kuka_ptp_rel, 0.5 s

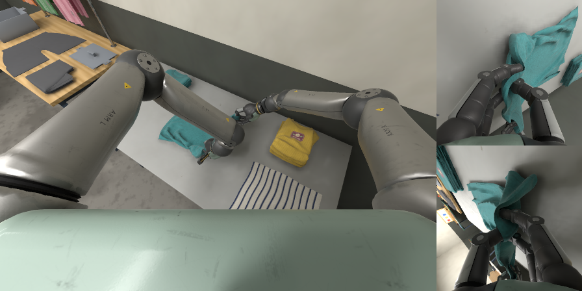R joints 76 26 -121 57 -12 28 -100, 688 -101 904, 22 64 -74, -42 -62 -66, 0, tips 0 3 140, 23 -7 142, 0 16 150, -23 -8 140. L joints 89 -8 -132 94 -69 -24 57, 489 41 907, 41 25 -88, 65 59 47, 0, tips 0 1 142, 23 12 141, 0 -13 150, -23 9 142. Torso joints 884. Base. Head 0 60. Camera 121 -2 1594, 49 0 -87, 0 -100 0

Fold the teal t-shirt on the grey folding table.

R: PTP_REL {A1 -0.08, A2 -0.47, A3 0.09, A4 -0.46, A5 -0.03, A6 0.04, A7 0.13}
L: PTP_REL {A1 0.07, A2 0.40, A3 -0.13, A4 0.13, A5 0.20, A6 -0.17, A7 -0.29}
L: GRIP(0.3)
SET_base({forward -3.3, left -3.6, turn_left -0.10})
